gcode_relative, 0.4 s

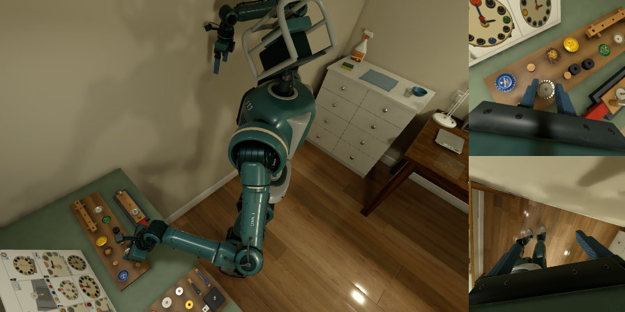R 328 -267 1274, 8 -2 -100, 0 -100 2, 110. L 399 487 883, 55 16 -82, 28 -96 0, 34. Base. Camera 31 741 1810, 11 -67 -73, -95 -28 11

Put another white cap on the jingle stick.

T2 G91 G1 X6.4 Y-11.6 Z44.0 A0.2 B0.4 C-2.2 S29.8
